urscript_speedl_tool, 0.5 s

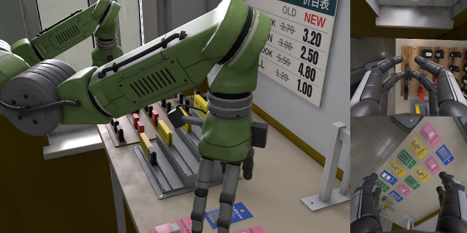R 68 378 455, 0 100 0, 39 0 92, 126, tips 18 -74 147, 18 74 147, -18 74 147, -18 -74 147. L -219 457 1104, -9 96 28, 94 -1 35, 22, tips 19 19 146, 18 -19 147, -18 -12 145, -18 13 145. Base. Camera 1429, -1 46 89, 100 2 0

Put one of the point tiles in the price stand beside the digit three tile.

speedl(in_tool([-0.001, 0.000, 0.000, 0.00, 0.00, 0.00]), a=5) # right
rq_move(0) # right
set_thumb([0.000, 0.000, 0.000]) # right
set_index([0.000, 0.000, 0.000]) # right
set_middle([0.000, 0.000, 0.000]) # right
set_ring([0.000, 0.000, 0.000]) # right
speedl(in_tool([-0.218, 0.031, -0.058, 0.00, 0.00, 0.00]), a=5) # left
rq_move(209) # left
set_thumb([0.000, 0.000, 0.000]) # left
set_index([0.000, 0.000, 0.000]) # left
set_middle([0.000, 0.000, 0.000]) # left
set_ring([0.000, 0.000, 0.000]) # left
set_base([0.000, 0.000, 0.000])
